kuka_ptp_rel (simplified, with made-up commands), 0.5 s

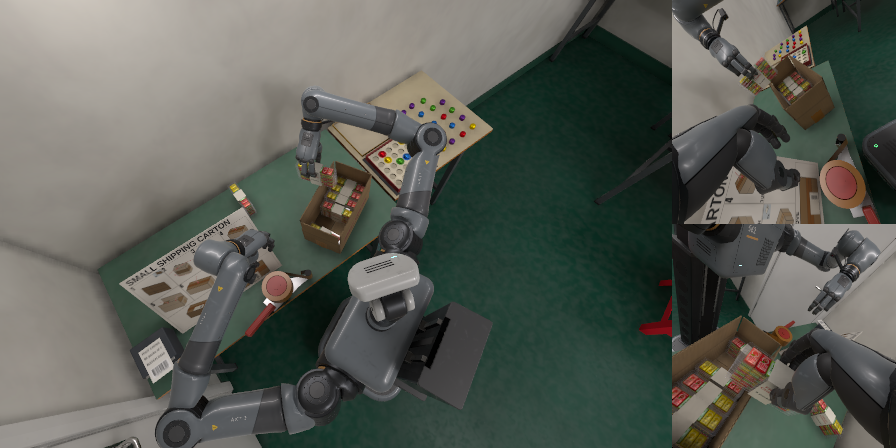R joints 64 100 -48 99 145 -95 -72, 452 -350 1078, -7 1 -100, -14 99 2, 32, tips 17 24 123, 26 72 124, 6 72 125, -13 42 57. L joints 79 60 -50 125 108 -72 -3, 431 -8 1079, -1 9 -100, -5 99 9, 43, tips 17 -17 123, 26 -77 125, 6 -77 124, -13 -40 67. Torso joints 602. Base. Camera 79 119 1968, 21 -33 -92, -87 -49 -2

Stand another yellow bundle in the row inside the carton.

R: PTP_REL {A1 -0.21, A2 3.36, A3 5.02, A4 19.24, A5 5.84, A6 -5.28, A7 -16.10}
R: GRIP(17.2)
L: PTP_REL {A1 0.01, A2 -0.04, A3 -0.02, A4 -0.05, A5 -0.02, A6 -0.01, A7 -0.01}
L: GRIP(43.7)
